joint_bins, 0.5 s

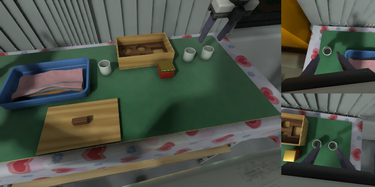R joints 117 53 -121 76 100 -70 24, 597 -415 134, 28 -4 -96, -8 -100 2, 71. L joints 82 56 -70 64 70 -76 18, 646 504 124, 44 12 -89, 20 -98 -3, 73. Torso joints 396. Base. Head -12 53. Camera 142 -16 457, 58 -13 -80, -22 -98 0

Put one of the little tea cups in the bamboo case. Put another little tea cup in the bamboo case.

101 122 123 101 136 151 119 142 117 104 127 81 126 148 125 146 129 128 128 128 128 128
